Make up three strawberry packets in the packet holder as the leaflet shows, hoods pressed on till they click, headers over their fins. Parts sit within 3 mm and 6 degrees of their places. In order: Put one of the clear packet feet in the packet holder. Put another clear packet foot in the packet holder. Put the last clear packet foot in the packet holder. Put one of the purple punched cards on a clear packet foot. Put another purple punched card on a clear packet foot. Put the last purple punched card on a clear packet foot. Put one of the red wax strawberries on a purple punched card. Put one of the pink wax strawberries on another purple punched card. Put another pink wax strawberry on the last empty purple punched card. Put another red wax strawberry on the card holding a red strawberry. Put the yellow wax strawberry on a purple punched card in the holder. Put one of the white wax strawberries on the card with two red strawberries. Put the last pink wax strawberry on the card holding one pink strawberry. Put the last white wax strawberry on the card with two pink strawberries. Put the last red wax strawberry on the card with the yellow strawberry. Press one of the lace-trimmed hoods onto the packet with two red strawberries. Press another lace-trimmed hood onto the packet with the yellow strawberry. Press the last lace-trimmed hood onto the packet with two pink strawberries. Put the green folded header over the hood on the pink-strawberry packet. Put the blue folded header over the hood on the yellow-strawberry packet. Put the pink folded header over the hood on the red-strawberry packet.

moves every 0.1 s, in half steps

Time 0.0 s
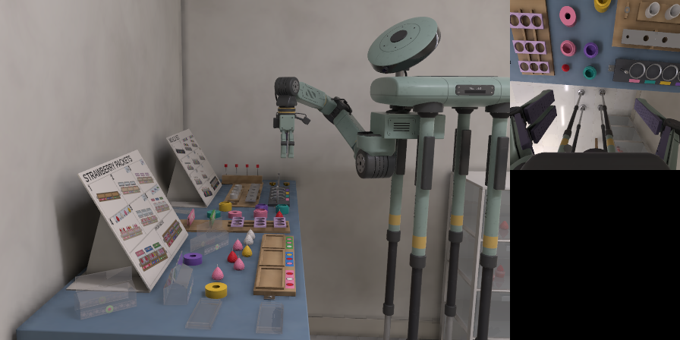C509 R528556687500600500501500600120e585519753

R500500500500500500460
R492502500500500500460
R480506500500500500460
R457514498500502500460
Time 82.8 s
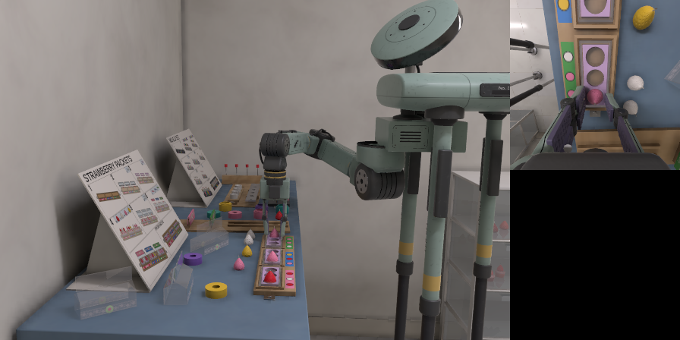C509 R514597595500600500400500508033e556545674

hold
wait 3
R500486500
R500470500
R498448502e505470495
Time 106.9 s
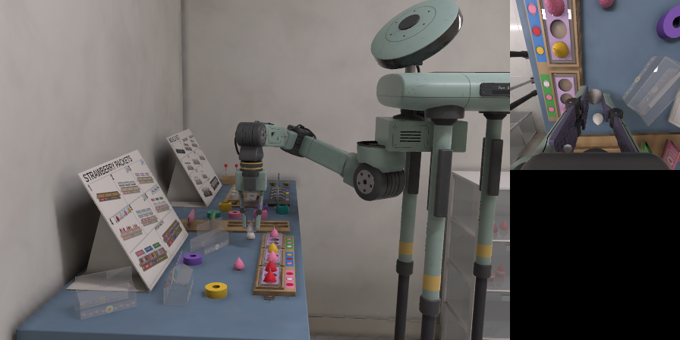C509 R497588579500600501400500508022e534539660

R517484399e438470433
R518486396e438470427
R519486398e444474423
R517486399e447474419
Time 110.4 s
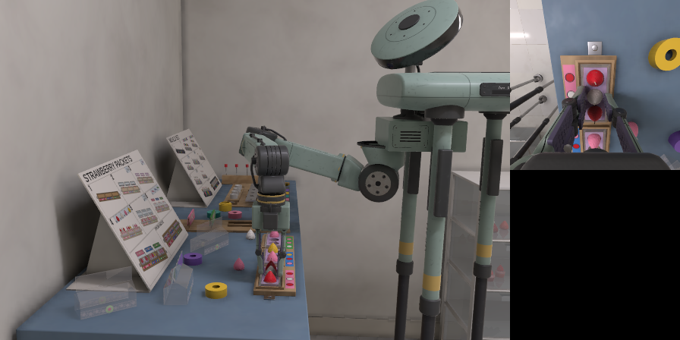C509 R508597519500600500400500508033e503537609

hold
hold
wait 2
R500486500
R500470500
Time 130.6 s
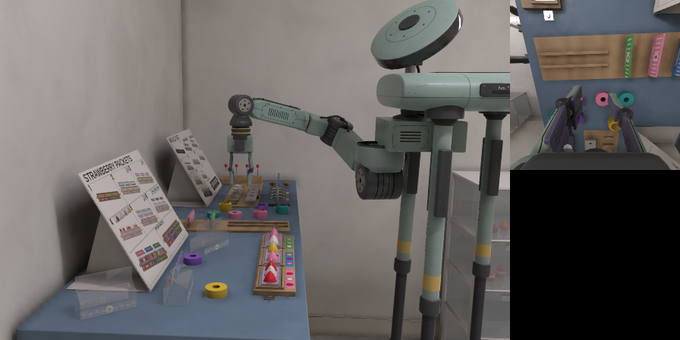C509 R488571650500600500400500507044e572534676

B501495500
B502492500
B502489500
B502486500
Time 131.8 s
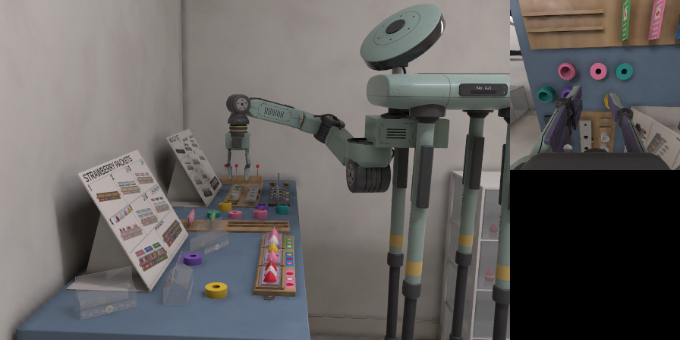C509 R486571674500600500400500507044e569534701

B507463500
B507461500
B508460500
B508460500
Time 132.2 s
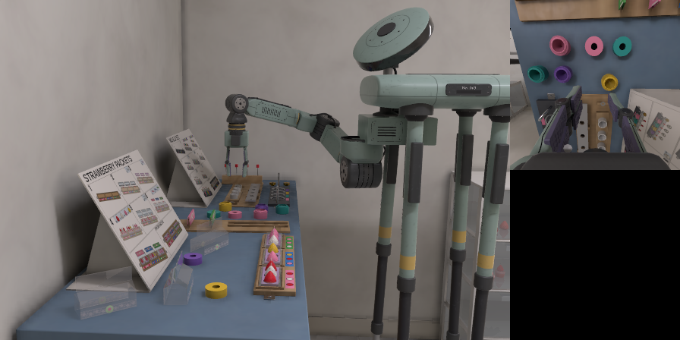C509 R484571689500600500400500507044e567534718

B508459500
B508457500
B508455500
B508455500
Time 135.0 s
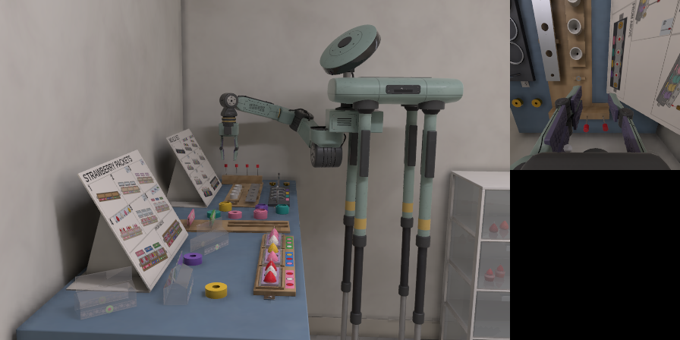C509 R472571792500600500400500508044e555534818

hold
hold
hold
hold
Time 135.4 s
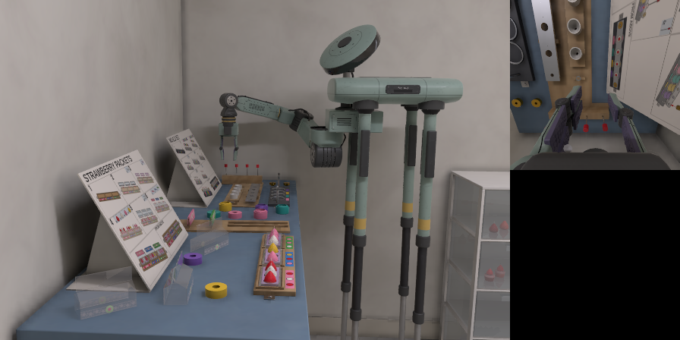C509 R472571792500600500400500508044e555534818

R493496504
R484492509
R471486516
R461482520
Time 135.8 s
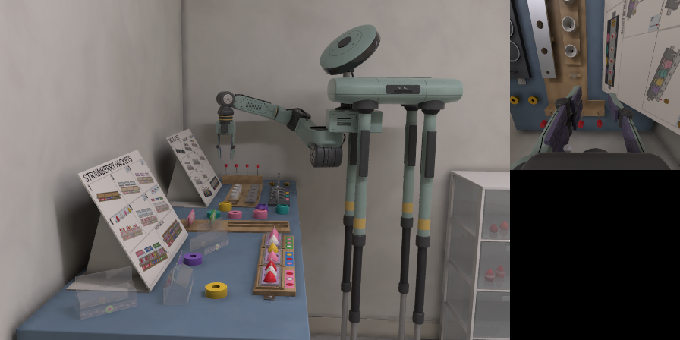C509 R467568795500600500400500508044e552533818

R459482520
R467486517
R478490511e482490491
R487494507e491490494
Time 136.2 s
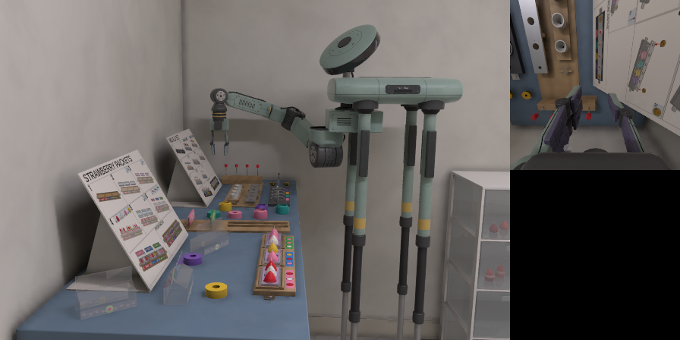C509 R461566798500600500400500508044e546532815

hold
hold
R500500500
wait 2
R498492509
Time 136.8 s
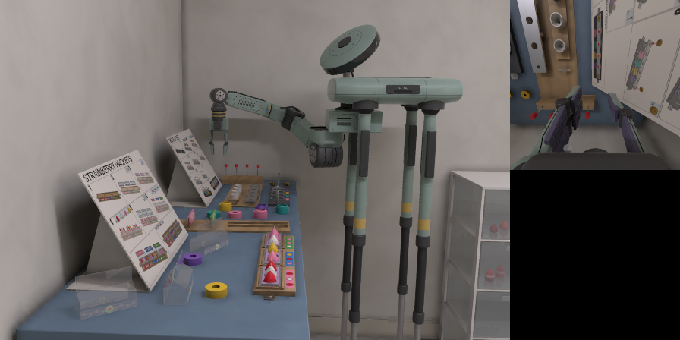C509 R461566798500600500400500508044e545531815

R496486521498500500500
R493492546492500502500
R489506567488500500500e497516505
R483522577486500501500e488516502
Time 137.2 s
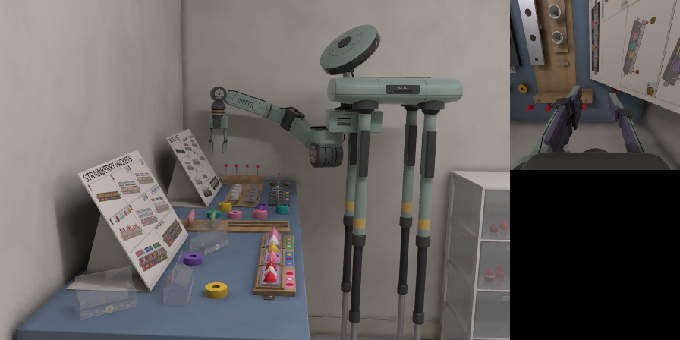C509 R459564807500600495400500508044e545533815

R476536572486500501500e483508497
R461554551486500503500e469520496
R445566529486500503500e451536491
R437572502488500502500e447542488
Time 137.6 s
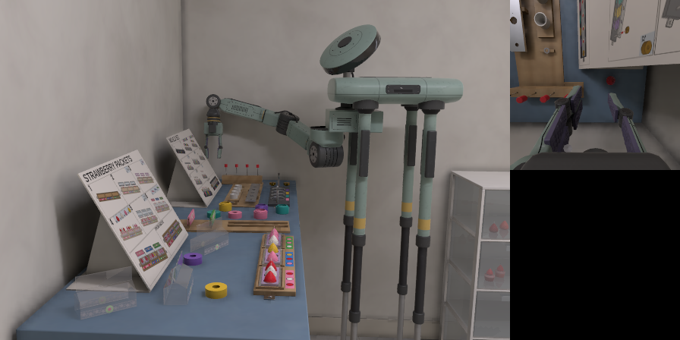C509 R451575819499598483400500508044e537538814

R442564483492500502500e450536485
R455558480e463530489
R473550485
R486538493
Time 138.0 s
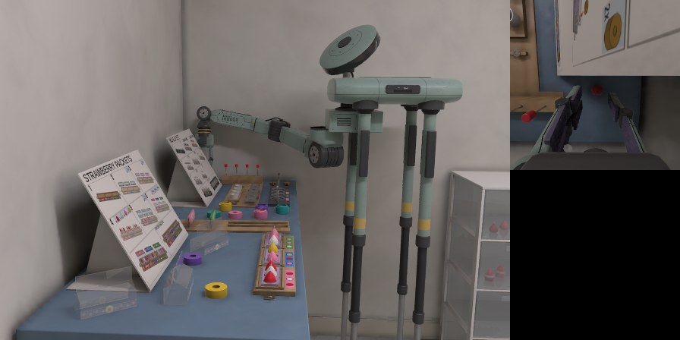C509 R442587816499598479400501508044e529545812

R495524497
R500512500
R500504500
hold
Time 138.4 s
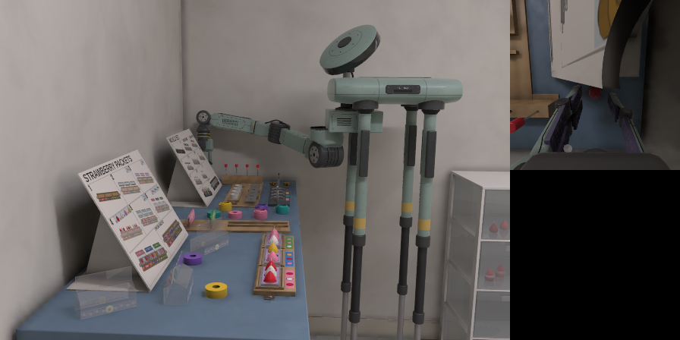C509 R441591816499598479400500508044e529547812

hold
hold
R500512500
R498526500
R498538500
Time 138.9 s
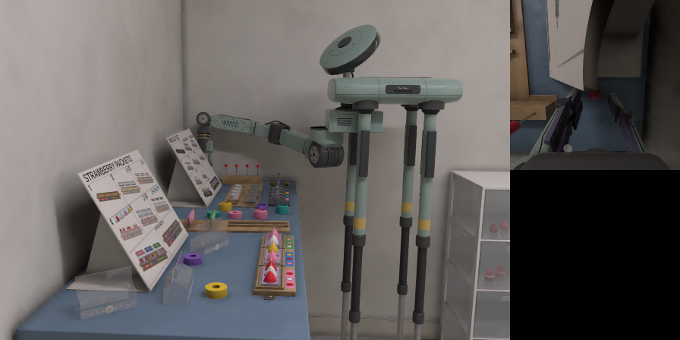C509 R440594816498598479400500508044e529548812

R500540500
R502530500
R500518500
hold
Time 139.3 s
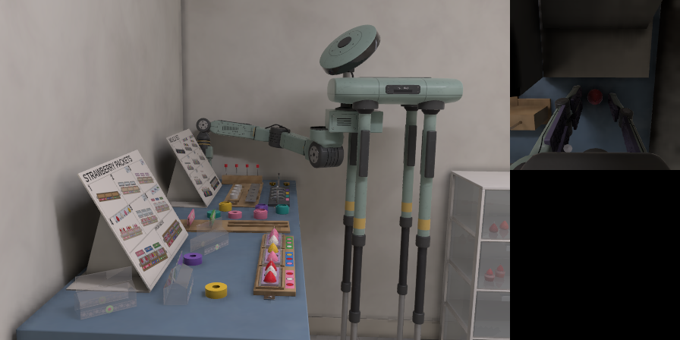C509 R440600816499598479400500508044e530552813

R500502500
R500500500500500500475
hold
hold
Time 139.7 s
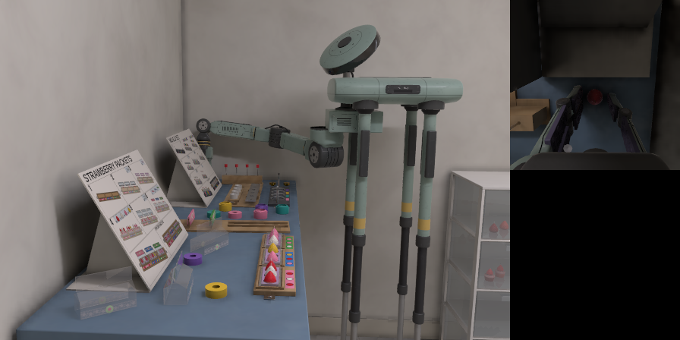C509 R440601816499598479400500508042e530552813

hold
hold
hold
hold
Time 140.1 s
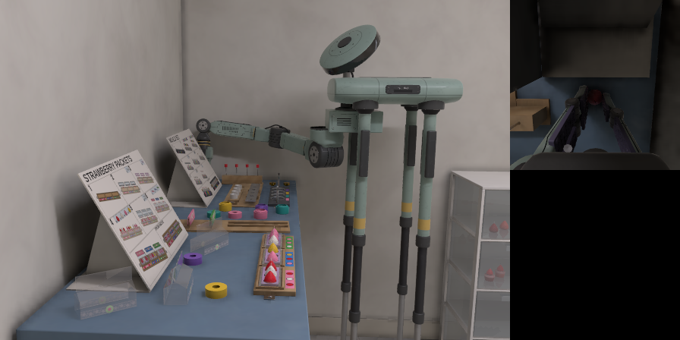C509 R440601816499598479400500508023e530552813

hold
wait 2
R502486502e502486500
R505468503e506478499
R517444505e517472503
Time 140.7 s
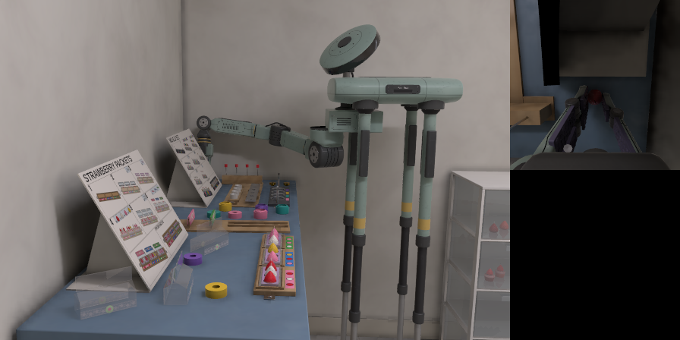C509 R441597816498598479400500508023e530550813

R534426507e526462507
R555418508e545458513
R570424502e561466518
R581434486e576472522
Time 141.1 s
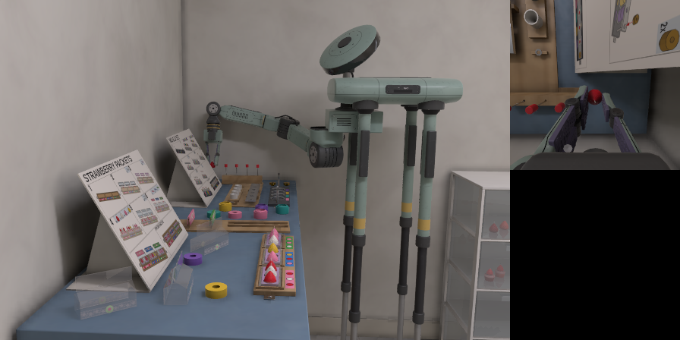C509 R452581817498598480400499508023e540542816

R583448467e579476519
R578468444498498498500e575484516
R569484427e568496513
R561496418e555498509
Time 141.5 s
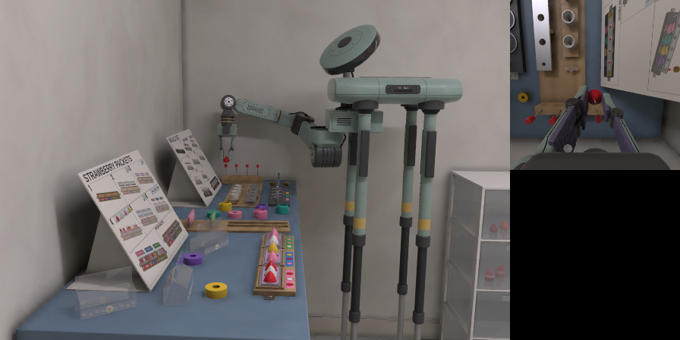C509 R469573806498598480400499507023e557538820

R555502418e544498506
R543506428e533502504
R531506443e521502502
R521504461
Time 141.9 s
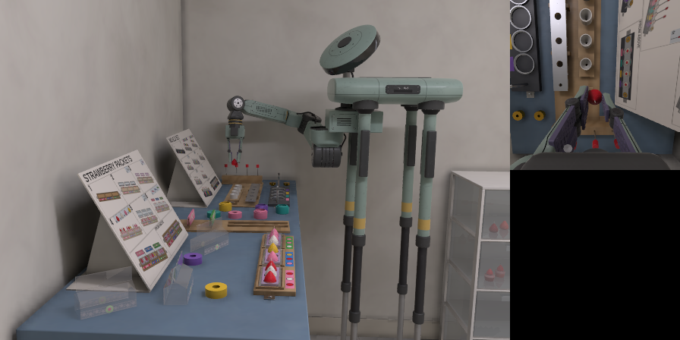C509 R479574790498598480400500507023e565538821

R513502475
R506502489
R501500496
hold
R500500500
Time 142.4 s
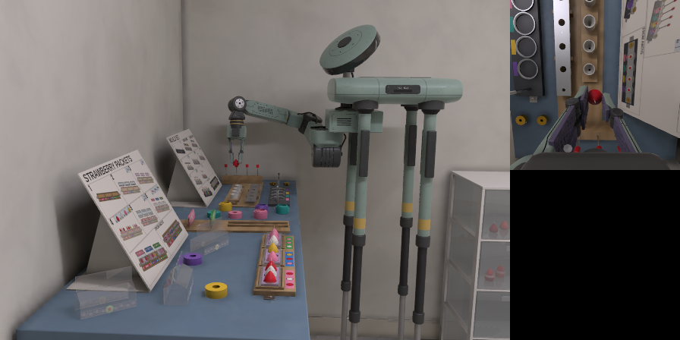C509 R480574788498598479400500507023e566538821

hold
B500501500
B500504500
B499506500
B499509500
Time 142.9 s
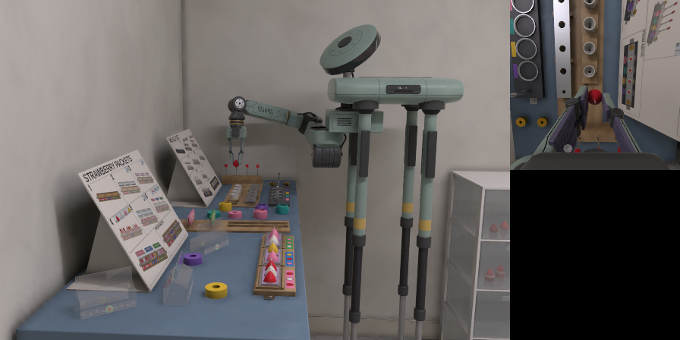C509 R480574786499598479400500507023e566538820

B499511500
B498513500
B498516500
B498518500
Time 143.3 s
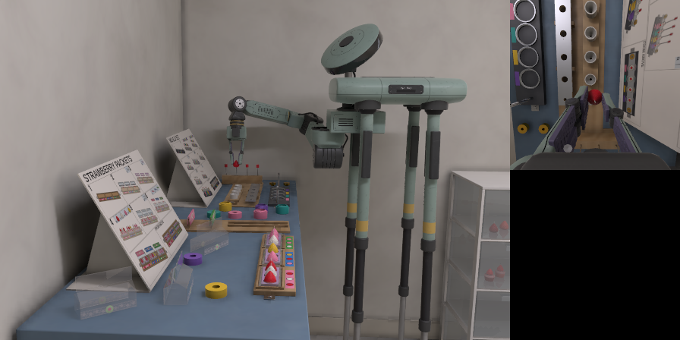C509 R481574780498598479400500507023e566538814

B498521500
B497523500
B497525500
B497527500
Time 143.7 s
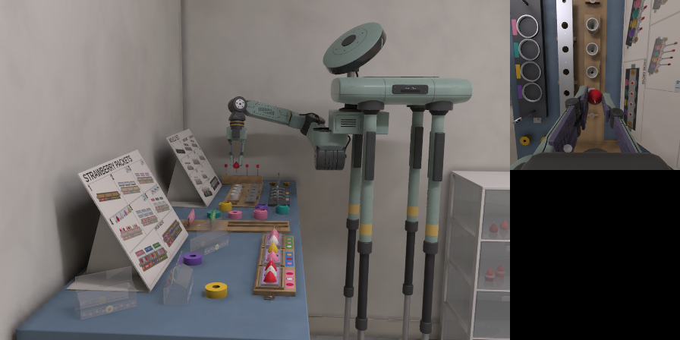C509 R481574769498598479400500507023e567538804

B497529500
B497530500
B496532500
B496534500
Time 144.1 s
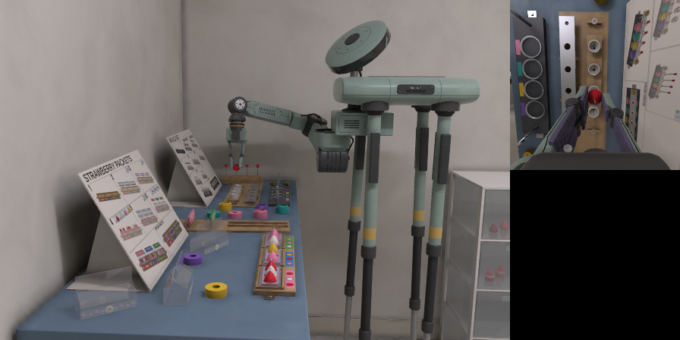C509 R481574756499598479400500507023e567538791

B496537500
B496538500
B496539500
B495540500
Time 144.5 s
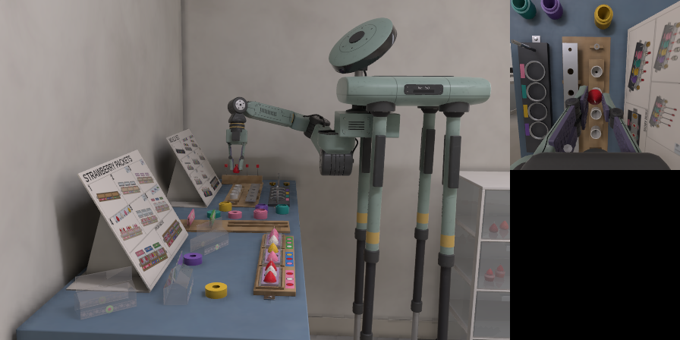C509 R482574739498598479400500507023e568538774

B495542501
B495543501
B495543500
B495543500
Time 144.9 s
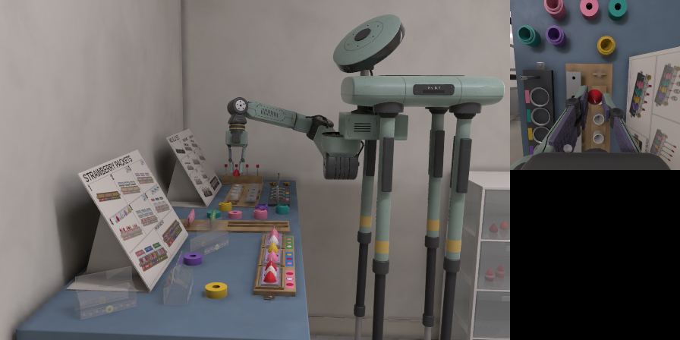C509 R483574720499598479400500507023e568538755

B495545500
B495545500
B495546500
B495546500
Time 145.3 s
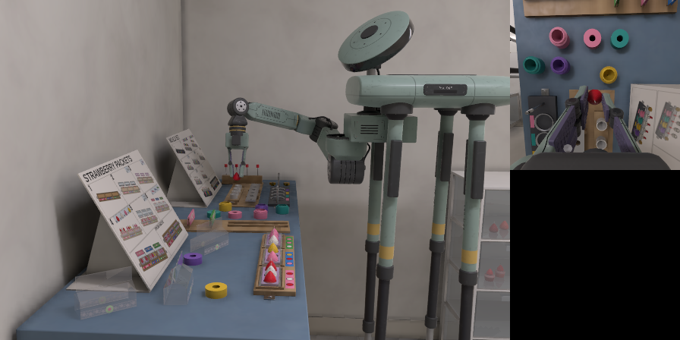C509 R483574700499598479400500507023e569538736

B495546500
B495546500
B495545500
B495544500
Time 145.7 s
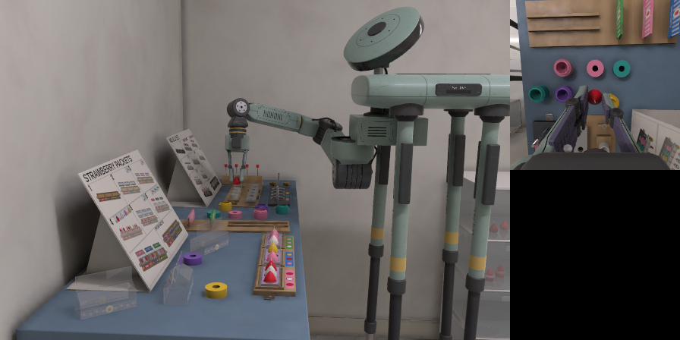C509 R484574679499598479400500507023e570538715

B495544500
B495544500
B495544500
B495542500
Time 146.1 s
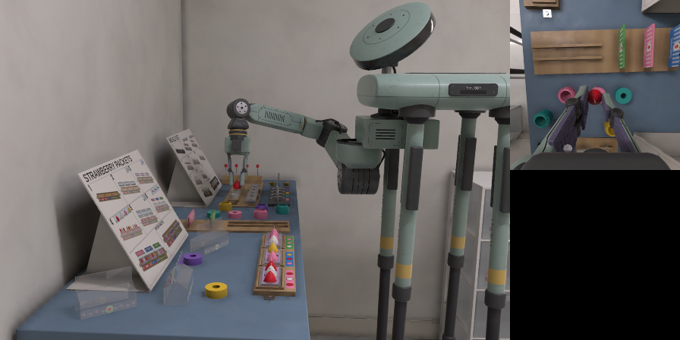C509 R485574660499598479400500507023e571538696

B496541500
B496540500
B496539500
B495537500
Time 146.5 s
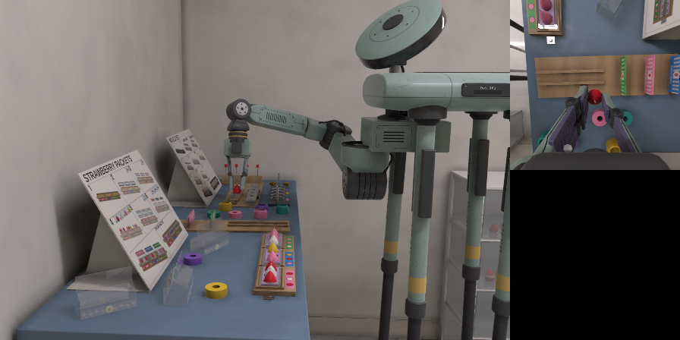C509 R485574642499598479400500507023e571538678

B496535500
B496535501
B496534501
B496531500
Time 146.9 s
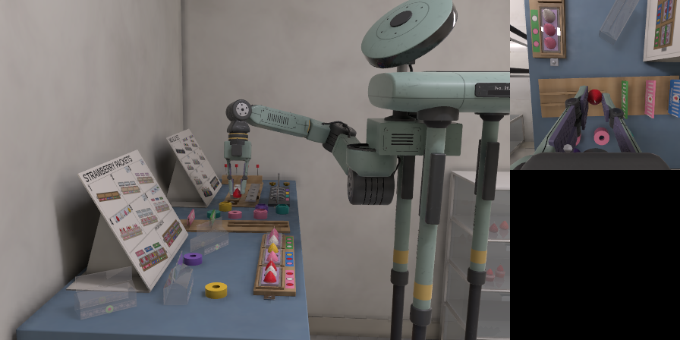C509 R486574627499598479400500507023e572538662

B497529500
B497528500
B497526500
B497523500
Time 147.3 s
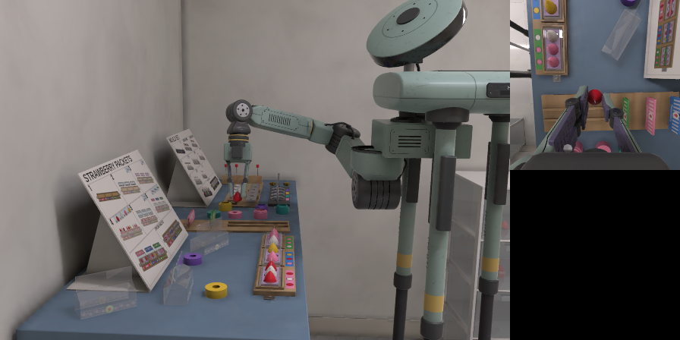C509 R487574615499598479400500507023e572538650

B498520500
B498518500
B498516500
B499514500
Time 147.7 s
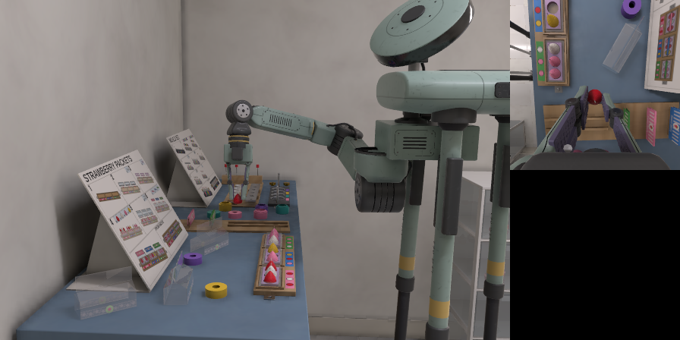C509 R487574607499598479400500507023e573538642

B499512500
B499509500
B499506500
B499504500
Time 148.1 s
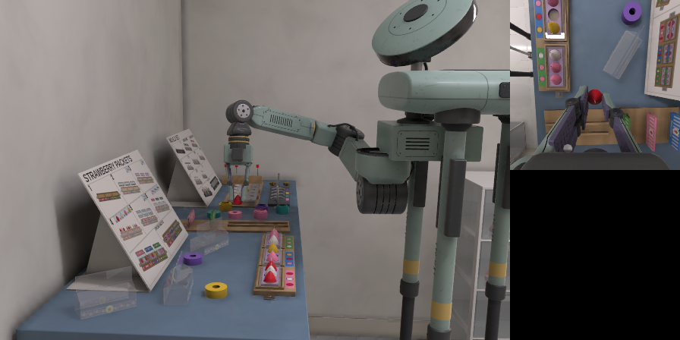C509 R487574604499598479400500507023e573538638

hold
hold
hold
R506504487
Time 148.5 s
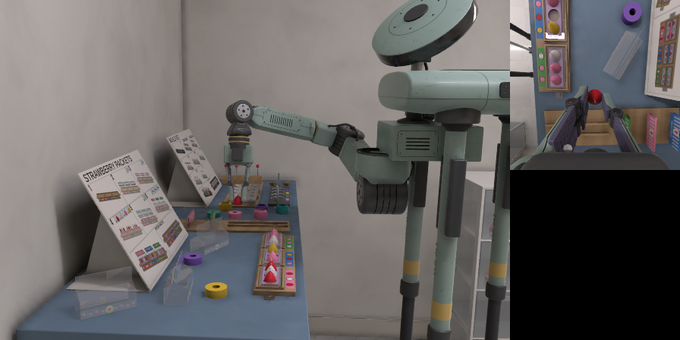C509 R487574604499598479400500507023e573538637

R514506469502500500500
R525512442506500499500
R535518420508500498500e507484496
R539520409510500500500e503474493
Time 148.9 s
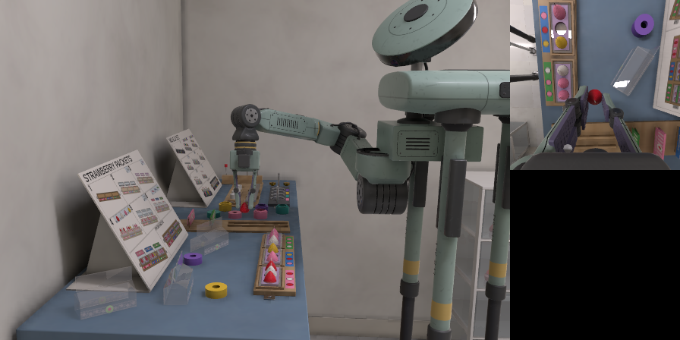C509 R493577590499599484400500507023e574537637

R542522402512500500500e494468491
R543522400512500498500e479466488
R542522404512500498500
R542522406512500498500e445490491
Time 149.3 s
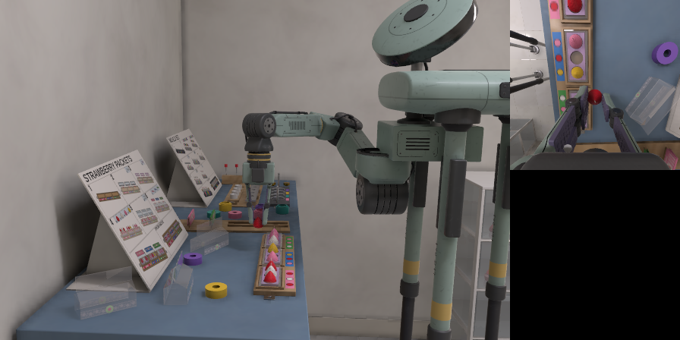C509 R503582568499600495400500507023e570529634

R539522411510500498500e435494489
R532526424508500498500e436496486
R524528444e441516491
R514528467502500500500e457526498
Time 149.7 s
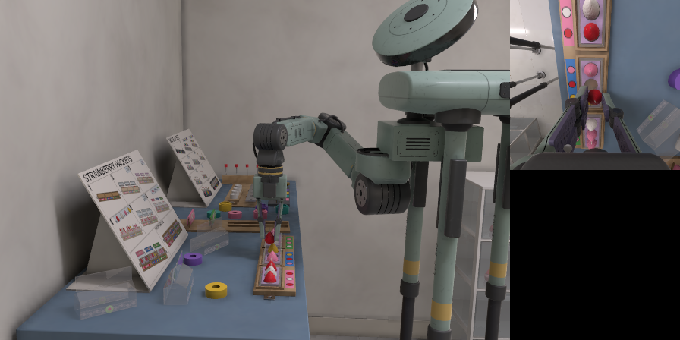C509 R509588554500600500400500507023e556529632

R505522485
hold
R502502498
R500500500
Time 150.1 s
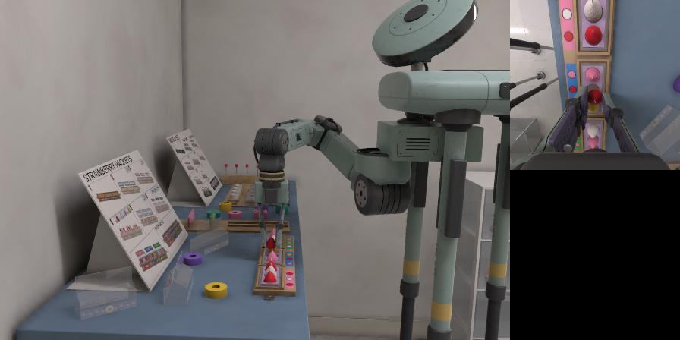C509 R510590552500600500400500507023e553531632

hold
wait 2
R502502500
R504506499
R504510497
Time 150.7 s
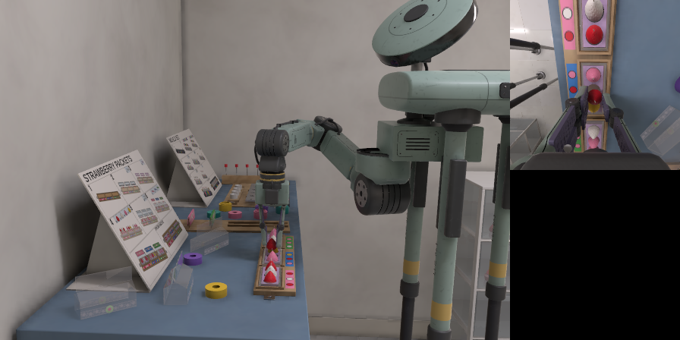C509 R510591552500600500400500507023e554532632

R504510497
R502510498
R502512500
R502512500
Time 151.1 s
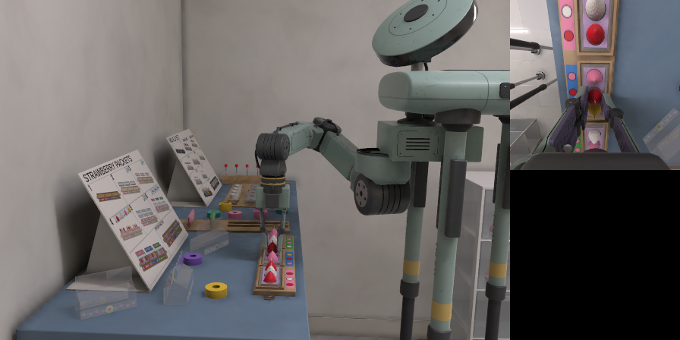C509 R511594552500600500400500507023e553532632

R500510500
R500510500
R500512500
R500512500
